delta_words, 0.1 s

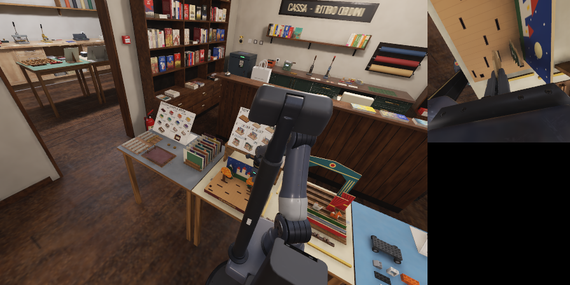R 325 822 777, 0 100 0, 52 0 85, 3. Base. Camera 972, 5 58 81, 100 -9 0

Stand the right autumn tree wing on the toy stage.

R down 5 tipaway 0 close 3 B500500500
